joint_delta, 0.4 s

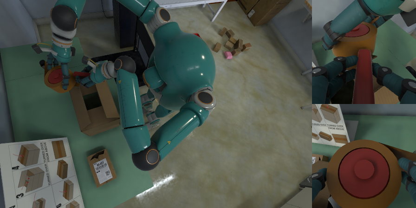R joints 118 65 -83 102 96 -63 144, 555 -93 332, 45 29 -84, 24 -95 -20, 106, tips 0 -63 146, 12 61 147, -12 61 147. L joints 104 44 -58 121 61 -80 156, 466 -60 345, 63 -42 -65, -57 -82 -2, 16, tips 0 17 145, 12 -16 146, -12 -16 146. Torso joints 467. Base. Camera 416 304 931, -31 -23 -92, -90 39 21

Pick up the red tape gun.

R499500500501500500500512t500494500i500506500m500506500 L500501501502497501501485t500474487i500522490m500520492 B500500500
